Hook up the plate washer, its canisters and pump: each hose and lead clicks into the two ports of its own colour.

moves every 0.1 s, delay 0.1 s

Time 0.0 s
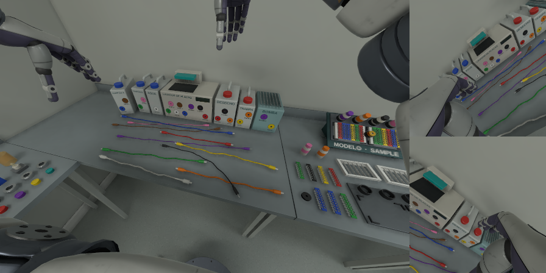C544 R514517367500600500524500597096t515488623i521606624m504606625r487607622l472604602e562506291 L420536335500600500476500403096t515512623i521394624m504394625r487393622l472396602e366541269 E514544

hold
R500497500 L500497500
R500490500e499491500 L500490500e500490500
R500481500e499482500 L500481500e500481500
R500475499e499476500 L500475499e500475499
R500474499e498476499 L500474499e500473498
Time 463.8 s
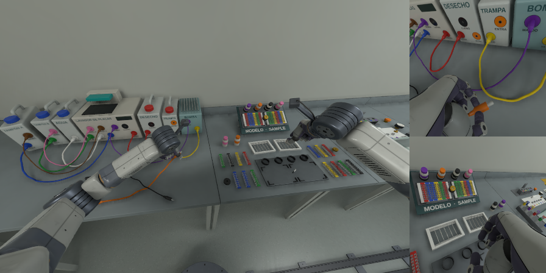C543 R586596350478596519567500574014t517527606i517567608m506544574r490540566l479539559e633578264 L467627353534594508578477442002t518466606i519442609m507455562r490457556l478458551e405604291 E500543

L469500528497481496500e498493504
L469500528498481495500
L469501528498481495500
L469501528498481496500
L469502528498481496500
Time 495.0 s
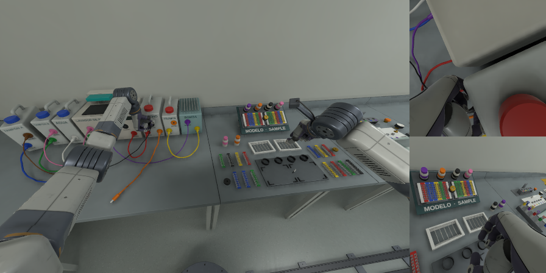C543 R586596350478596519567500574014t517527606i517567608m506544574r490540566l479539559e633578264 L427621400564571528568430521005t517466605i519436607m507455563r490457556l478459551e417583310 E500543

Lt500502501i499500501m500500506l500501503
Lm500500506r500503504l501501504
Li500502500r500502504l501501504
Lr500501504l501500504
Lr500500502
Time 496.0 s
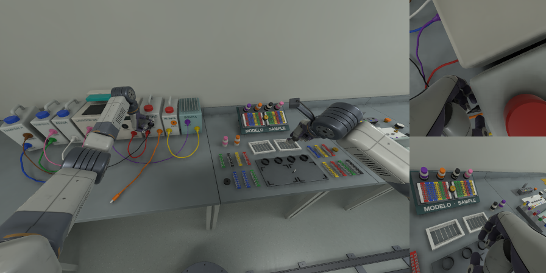C543 R586596350478596519567500574014t517527606i517567608m506544574r490540566l479539559e633578264 L426619398564571528568430521012t517472607i517433608m507456574r490460566l479461560e415584308 E500543

L486476475505504504500
L484477477506507506500
L482480482508509507500
L482483485510511509500
L483486485510512511500
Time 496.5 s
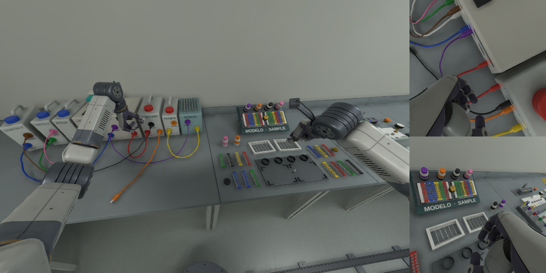C543 R586596350478596519567500574014t517527606i517567608m506544574r490540566l479539559e634578264 L419608387561574530575435509012t517472607i517433608m507456574r490460566l479461560e403590299 E500543

R496500501500499500500 L486486484510513511500
R491501502500497500500 L488487484509513511500
R481503504500493500500 L491488482508513512500
R470504507500489500500 L493489481507514513500
R460505510500486500500 L496490480506514512500
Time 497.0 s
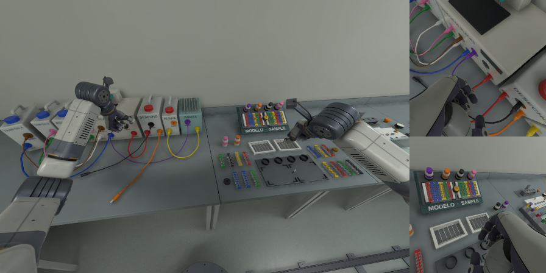C543 R583597351477596518564501577014t517527606i517567608m506544574r490540566l479539559e632580266 L411602379552580530585452481012t517472607i517433608m507456574r490460566l479461560e392592289 E500543

R451506512500482500500 L498491479506514512500e479496479
R446507512500480500500 L501492479505515512500
R443508512500480500500 L503493477504515512500
R444507512500480500500 L505495476503515512500
R444507513500480501500 L506495476503515512500
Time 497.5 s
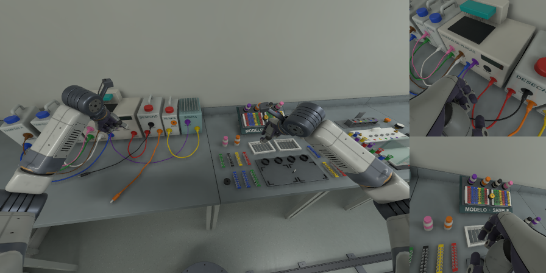C543 R558600356473596510538501593014t517527606i517567608m506544574r490540566l479539559e622587280 L411597368541588526586474456012t517472607i517433608m507456574r490460566l479461560e382591279 E500543

R448506512501481501500e474506525 L507497475503515512500
R454506511501483501500 L508498474502515512500
R464505508500487500500 L509498475502515511500
R475503505500491500500 L508499478501513510500
R486502503500495500500 L506500482500510507500
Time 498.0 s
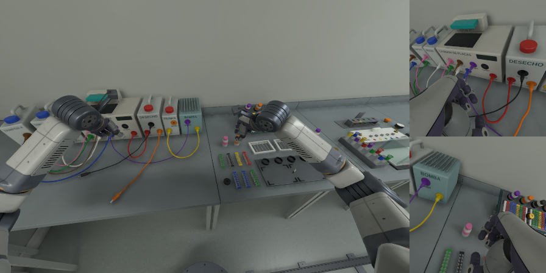C543 R534603361471596501508501600014t517527606i517567608m506544574r490540566l479539559e609591292 L414596355527594522574494434012t517472607i517433608m507456574r490460566l479461560e375588269 E500543

R494501502 L505500487500507505500
L503500493500504503500
L502500497
hold
hold
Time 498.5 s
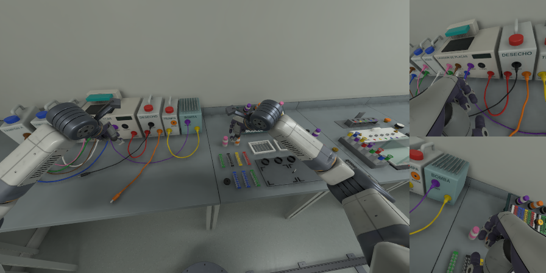C543 R530603362471596500503501600014t517527606i517567608m506544574r490540566l479539559e606591294 L416596349521596519567500426012t517472607i517433608m507456574r490460566l479461560e372586265 E500543

hold
B500503503
B499510511
B497521524
B496532537
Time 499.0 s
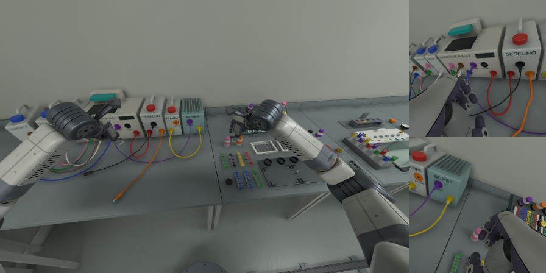C543 R529604362471596500503501600014t517527606i517567608m506544574r490540566l479539559e606591293 L415596349521596519567500426012t517472607i517433608m507456574r490460566l479461560e372586266 E500543

B496543548
B497553559
B499559565
B502565571
B505566573
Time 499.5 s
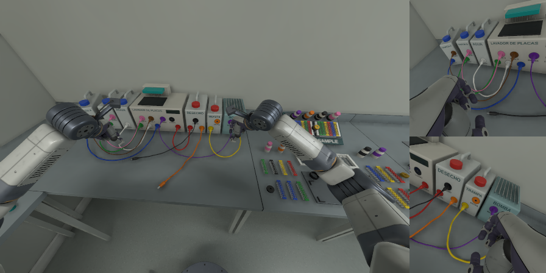C543 R530604362471596500503501600014t517527606i517567608m506544574r490540566l479539559e611591291 L416596349521596519567500426012t517472607i517433608m507456574r490460566l479461560e376586268 E500543

B509567574
B512565572
B514560568
R502500499 B516553562
R502500499501500501500 B516544554
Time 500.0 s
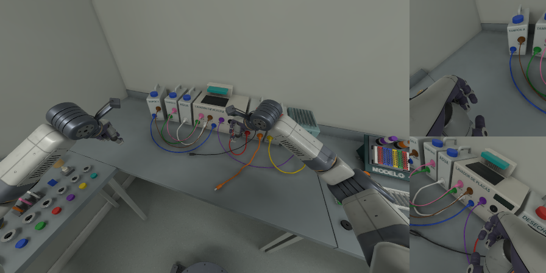C543 R530603362471596500503501600014t517527606i517567608m506544574r490540566l479539559e611591290 L416596349522596519567500426012t517472607i517433608m507456574r490460566l479461560e377586266 E500543

R503500499 B514535543
B511525531
B507514518
hold
hold
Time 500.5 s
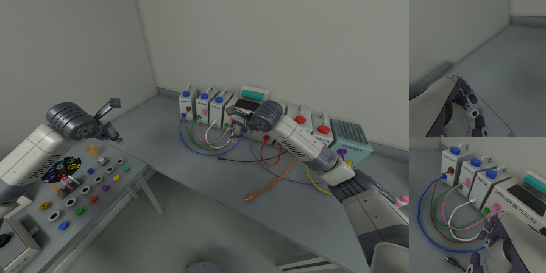C543 R530603362471596501503500600014t517527606i517567608m506544574r490540566l479539559e608592293 L416596349522596519567499426012t517472607i517433608m507456574r490460566l479461560e374586265 E500543

hold
hold
hold
hold
hold
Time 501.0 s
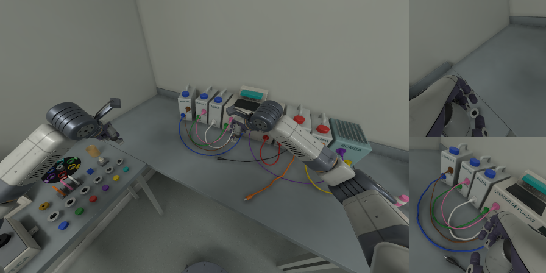C543 R530603362471596501503500600014t517527606i517567608m506544574r490540566l479539559e607592293 L416596349522596519567500426012t517472607i517433608m507456574r490460566l479461560e372586265 E500543

hold
hold
hold
R499506500
R499513500
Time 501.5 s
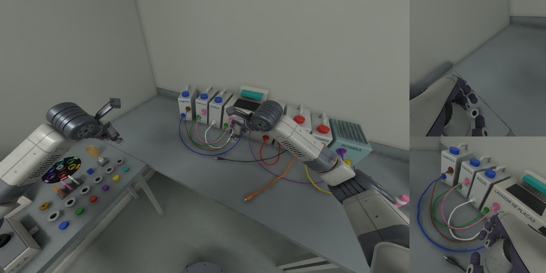C543 R530603362471596501503500600014t517527606i517567608m506544574r490540566l479539559e606592293 L416596349521596519567500426012t517472607i517433608m507456574r490460566l479461560e372586265 E500543

R499523499
R499531499
R499541499
R498547499500499500500
R498545499
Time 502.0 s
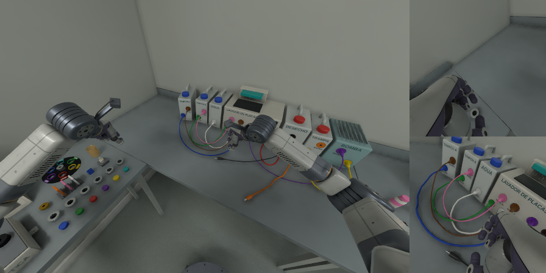C543 R529618361471596501503500600014t517527606i517567608m506544574r490540566l479539559e606597289 L416596349521596519567500426012t517472607i517433608m507456574r490460566l479461560e372586265 E500543

R499538500
R500528500
R499519499
R500509500
R500503500
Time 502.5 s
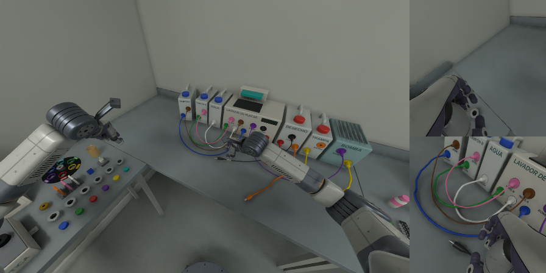C543 R528634361471596500502500600014t517527606i517567608m506544574r490540566l479539559e606604284 L416596349521596519567500426012t517472607i517433608m507456574r490460566l479461560e372586265 E500543

hold
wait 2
R497504501500502500500t500503499i500497499
R493508501501504500500t501513495i502488495m500500498r500500498l500500499
R488516501501506499500t500504499i500497499m500499500r499500500l500500501e488508503
R486520501500507499500t501514494i502488494m500500498r500500498l500500499
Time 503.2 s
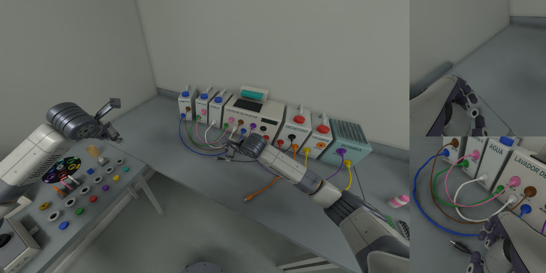C543 R527636361470596501505500600008t517531605i518563606m506544574r490540566l479539559e604605284 L416596349521596519567500426012t517472607i517433608m507456574r490460566l479461560e372586265 E500543

R488521502500506500500t500497503i499503503m500500501r500500501l500500501
R492519501500505500500t501502499i501494499m500500499r500501500l500500499
R496514501t500493504i499506504m500500502r500500501l500500501
R498509500r500500501
Rt499495503i499506503
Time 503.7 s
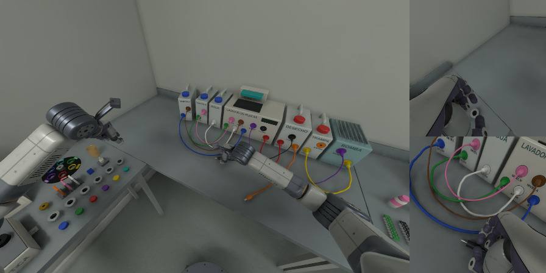C543 R522644362471596504514500599000t518536604i519557605m506543573r490540565l478539559e598610284 L416596349521596519567500426012t517472607i517433608m507456574r490460566l479461560e372586265 E500543

Rt499498501
Ri500501500
R501500500
hold
Rt500505500i500495500
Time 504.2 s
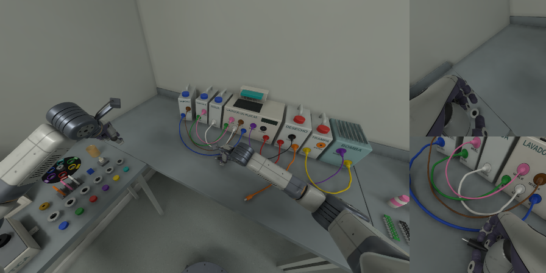C543 R522646362471596504514500599007t517532606i518563607m506544574r490540566l478539560e598610284 L416596349521596519567500426012t517472607i517433608m507456574r490460566l479461560e372586265 E500543

hold
hold
Rt501503498i501495498
Rt502516490i503484490m500500497r500500498l501500498
Rt504526480i506475480r500500497
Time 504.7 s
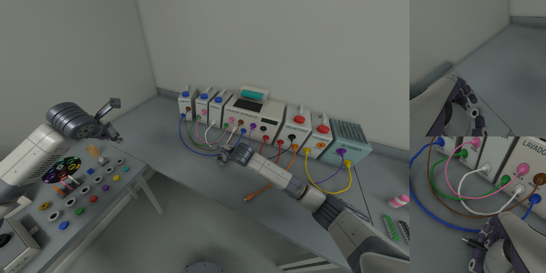C543 R523646362471596504514500599001t517535606i518559608m506543574r490540566l478539560e598610284 L416596349521596519567500426012t517472607i517433608m507456574r490460566l479461560e372586265 E500543

Rt505529477i506473477m500500497l501500497
Rm500500497r500500497l501500497
R500501500m500500497r500500497
R500502500t504528477i507471476m500500497r500500497l501500498
Rm500500497r500500497l500500498
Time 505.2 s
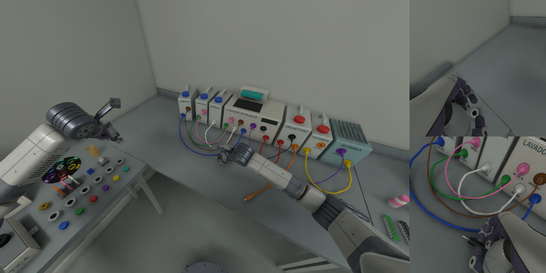C543 R523646362471596504514500599000t518539605i519559608m506544569r490540561l479539556e598610284 L416596349521596519567500426012t517472607i517433608m507456574r490460566l479461560e372586265 E500543

hold
R500498500m500500497r500501497l500500498
R501493500499502500500
R501487501498505501500m500500497l500501498
R501482501496508501500
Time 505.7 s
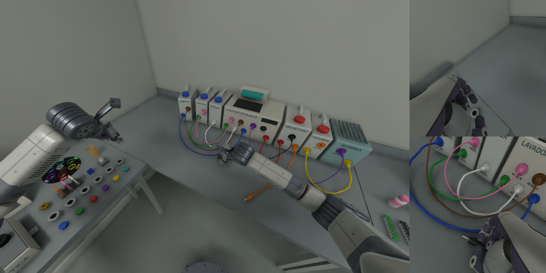C543 R523644362472596504516500599000t518539605i518559608m507544565r491541558l479539553e598610284 L416596349521596519567500426012t517472607i517433608m507456574r490460566l479461560e372586265 E500543

R502480501494511501500m500501498r499501499
R503478501492515502500
R504479502492517502500m500501499l500501499
R506480502492518503500r500501499
R508483502491518503500
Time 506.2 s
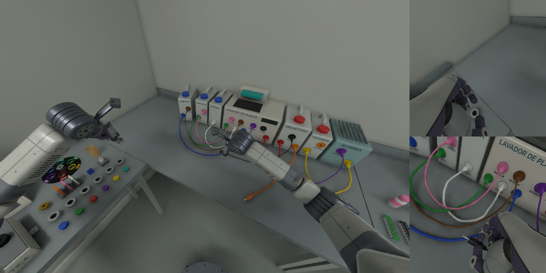C543 R524634363469595500538512592000t518539605i518560608m507545563r490541557l478541551e594609289 L416596349521596519567500426012t517472607i517433608m507456574r490460566l479461560e372586265 E500543

R511484503491518504500e493493511
R514486504492518504500
R517488504492518505500
R518491504492518506500
R518492504493518506500
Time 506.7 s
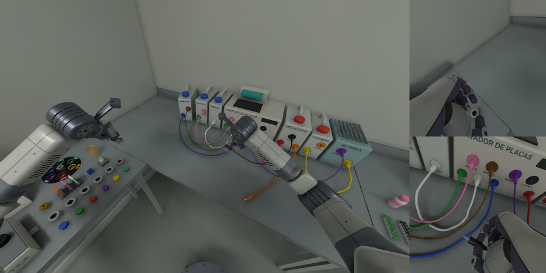C543 R531627364461592498563528573000t518539605i518560608m507545562r490542556l478541551e590607293 L416596349521596519567500426012t517472607i517433608m507456574r490460566l479461560e372586265 E500543

R519493504494518506500
R520495504494518507500
R521496504494518507500
R521497504494518507500
R520497504495518508500
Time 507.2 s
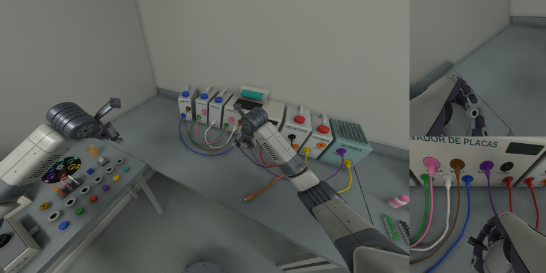C543 R540624366450586502577544546000t518539605i518560608m507545562r490542556l478541551e590607293 L416596349521596519567500426012t517472607i517433608m507456574r490460566l479461560e372586265 E500543

R521498504496518508500e506500497
R521497504497518508500e514494497
R521497504497518508500e521489497
R521497503498518509500e524486496
R521498503498518509500e522488494
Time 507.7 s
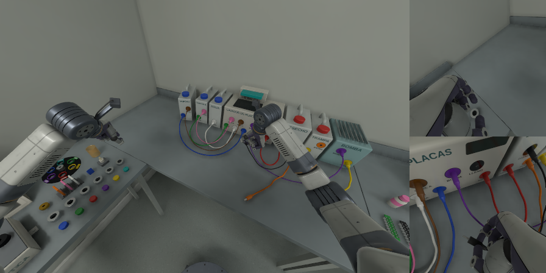C543 R550622369440579514580557518000t518539605i518560608m507545562r490542556l478541551e595605292 L416596349522596519567500426012t517472607i517433608m507456574r490460566l479461560e372586265 E500543

R520497503499518510500e516495492
R520497503499518510500
R520498504500518510500
R520498504500518509500
R519500504501518509500
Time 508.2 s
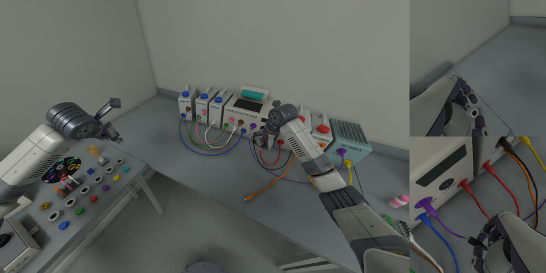C543 R560620371435568533571570493000t518539605i518560608m507545562r490542556l478541551e602603288 L416596349522596519567500426012t517472607i517433608m507456574r490460566l479461560e372586265 E500543

R518501505502518509500
R515502506502517508500
R513503507502515507500
R509504506502512506500
R506504505502509504500
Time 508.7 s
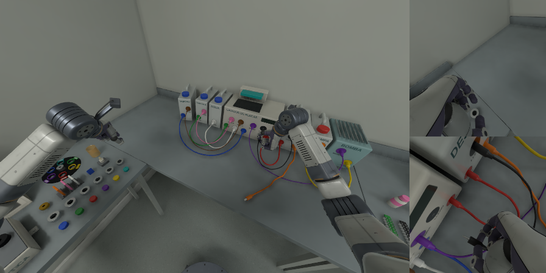C543 R568621375439558553555580477000t518539605i518560608m507545562r490542556l478541551e603607283 L416596349521596519567500426012t517472607i517433608m507456574r490460566l479461560e372586265 E500543

R502502503501505502500
hold
R500500500
hold
hold
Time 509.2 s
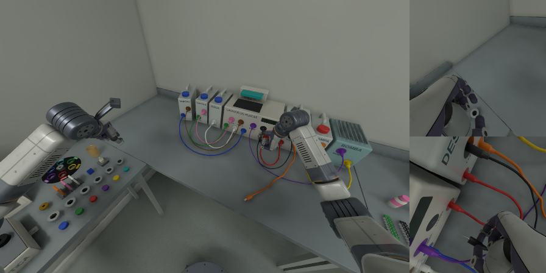C543 R569622376440556558552582474000t518539605i518560608m507545562r490542556l478541551e602608282 L416596349521596519567500426012t517472607i517433608m507456574r490460566l479461560e372586265 E500543

hold
hold
hold
hold
hold
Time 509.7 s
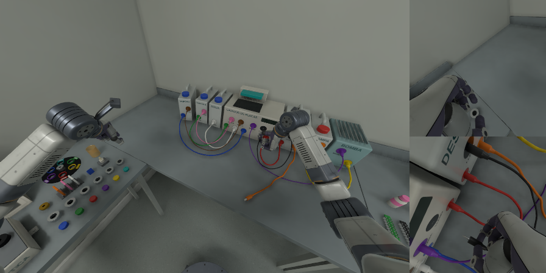C543 R569622376440556558552582474000t518539605i518560608m507545562r490542556l478541551e602608282 L416596349521596519567500426012t517472607i517433608m507456574r490460566l479461560e372586265 E500543

hold
hold
hold
hold
hold
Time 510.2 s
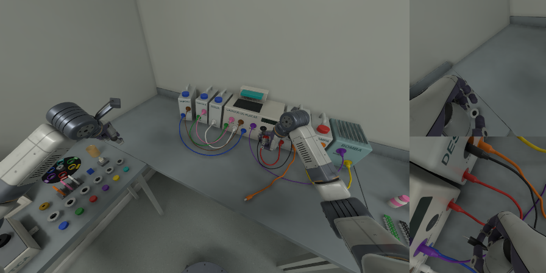C543 R569622376440556558552582474000t518539605i518560608m507545562r490542556l478541551e602608282 L416596349521596519567500426012t517472607i517433608m507456574r490460566l479461560e372586265 E500543

hold
hold
R502500505
R505499510500499501500
R508499518500498501500
R511499523499497501500
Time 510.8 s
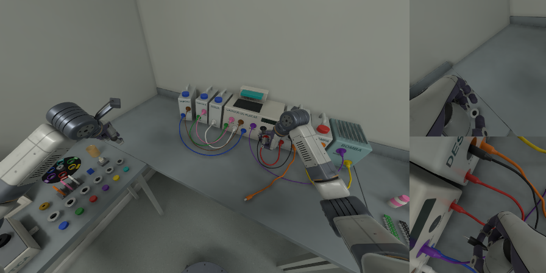C543 R570621378440556558551582474000t518539605i518560608m507545562r490542556l478541551e602608284 L416596349521596519567500426012t517472607i517433608m507456574r490460566l479461560e372586265 E500543

R511499525499497500500
R511499523
R508500517500500500500
R506499512499501501500
R504499507
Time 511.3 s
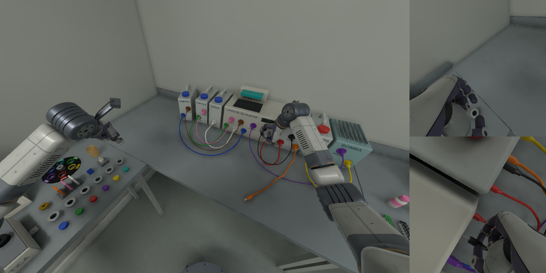C543 R575621389438556555552582475000t518539605i518560608m507545562r490542556l478541551e599602291 L416596349521596519567500426012t517472607i517433608m507456574r490460566l479461560e372586265 E500543

R503499505
hold
hold
hold
hold
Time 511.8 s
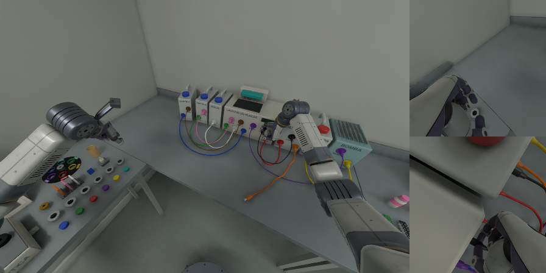C543 R576621391437556554551582474000t517539605i518560608m507545562r490542556l478541551e599601293 L416596350522596519567500426012t517472607i517433608m507456574r490460566l479461560e372586265 E500543

hold
R501501504498500497500
R502501506494501491500
R502500508490502486500
R500500507488502484500
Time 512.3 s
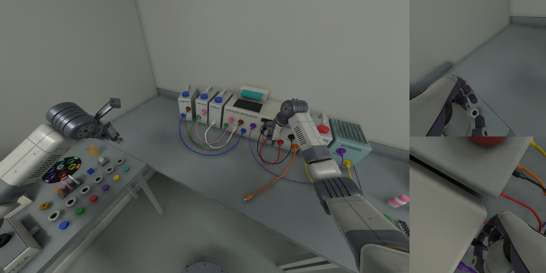C543 R576621391441561553555579471000t517539605i518560608m507545562r490542556l478541551e598599296 L416596350521596519567500426012t517472607i517433608m507456574r490460566l479461560e372586265 E500543

R500499506489503483500
R500499507489503483500
R501500507493503490500
R502500506500502503500
R503500506506501513500
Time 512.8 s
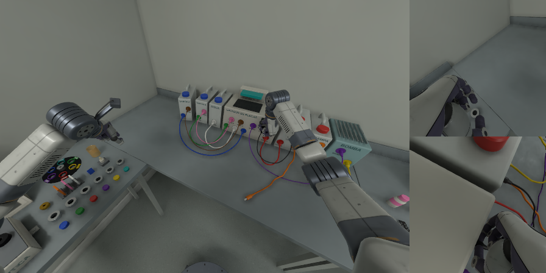C543 R577622392461582542570556456000t516540605i518561608m507545562r490542556l478541551e590590305 L416596350521596519567500426012t517472607i517433608m507456574r490460566l479461560e372586266 E500543

R504500505509500517500
R504501506510499517500
R504501506510499517500
R503500506
R502500506499500498500
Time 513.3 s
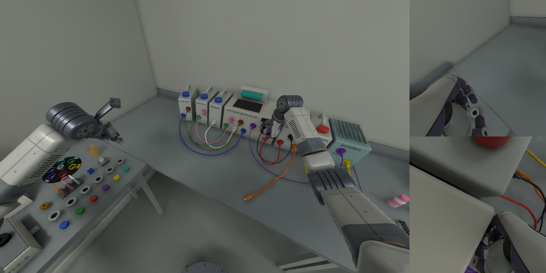C543 R577621393442563552553577464000t515540604i518561608m507545562r490542556l478541551e595596299 L416596350522596520567500426012t517472607i517433608m507456574r490460566l479461560e372586266 E500543

R502500507494500488500
R501500508492500483500
R502500507
R503500507501500502500
R504500506507500513500
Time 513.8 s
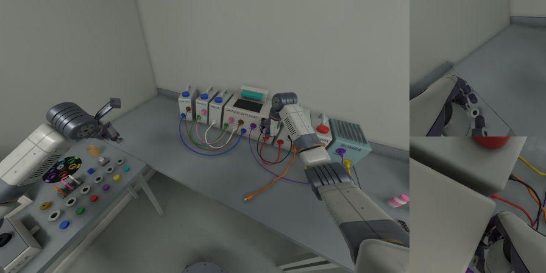C543 R577621393452574547562567459000t515541604i518561608m507545562r490542556l478541551e593593303 L416596350522596520567500426012t517472607i517433608m507456574r490460566l479461560e372586266 E500543

R504500506510499517500
R504500506508499514500
hold
hold
R501500504501500500500
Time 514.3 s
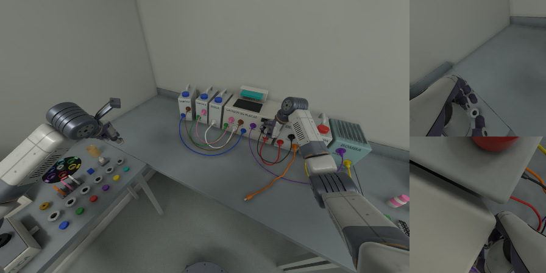C543 R577621394438558554547582466000t515541604i518561608m507545562r490542556l478541551e595598298 L416596350522596519567500426012t517472607i517433608m507456574r490460566l479461560e372586265 E500543

hold
hold
R500500500500500500500
R499500498
hold
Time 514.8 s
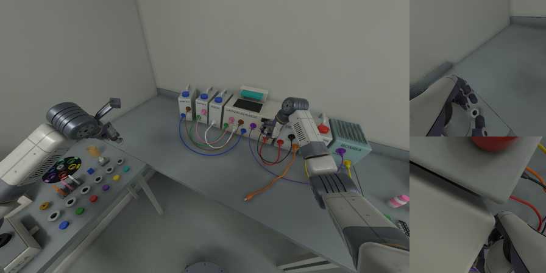C543 R577621393439557554547582467000t516541604i518561608m507545562r490542556l478541551e595598297 L416596350521596519567500426012t517472607i517433608m507456574r490460566l479461560e372586265 E500543

hold
hold
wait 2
Rt503515490i504481490
Rt500501500i500499500
Rt500498500i500502500
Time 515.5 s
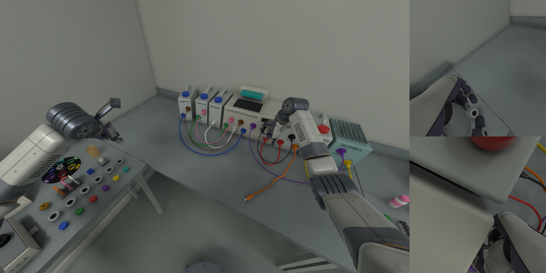C543 R577621393438557554547582467000t516540605i518561608m507545562r490542556l478541551e596598296 L416596349521596519567500426012t517472607i517433608m507456574r490460566l479461560e372586265 E500543

R499499500t500496500i500504500
Rt500488500i499508499m500499503r500499502l500499501
Rt501487501i499508499m500499507r500497503l500498505
Rt501492501i499505499m500499509r500499506l500499504
Ri500498500r500499504
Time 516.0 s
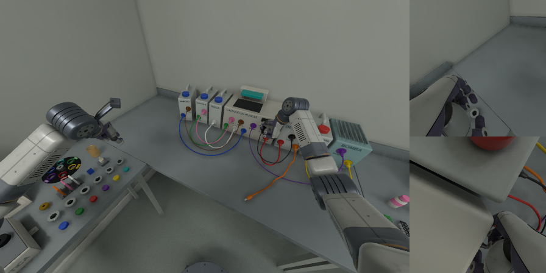C543 R577621392438557554547582467012t516530605i517569608m507544565r490541558l478540552e596598296 L416596349521596519567500426012t517472607i517433608m507456574r490460566l479461560e372586265 E500543

Rm500500505r500500503l501500502
Rr500500502
Rr500500502
Rr500500502l500500502
R501499498r500500502
R503496494500499500500m500500501r500500502l500500502
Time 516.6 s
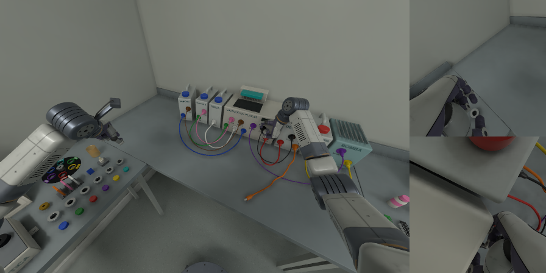C543 R577620392438557554547582467013t517527606i517567608m507543574r490540564l479539557e596598297 L416596349521596519567500426012t517472607i517433608m507456574r490460566l479461560e372586265 E500543

R504491488500497499500l500500502
R503486483500494498500r500500501
R501484481499490497500
R499483480499486495500
R496484481499483494500e514490497
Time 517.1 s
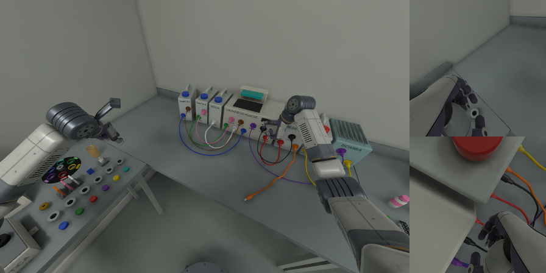C543 R578616386436559549552580470013t517527606i517567608m507543574r490540566l478539560e599599294 L416596349522596519567500426012t517472607i517433608m507456574r490460566l479461560e372586265 E500543

R494486483499482493500e518484497
R493489484499481493500e521480497
R492491483500481493500e522479495
R491493482500480493500e522479494
R491495481500480493500e519481493
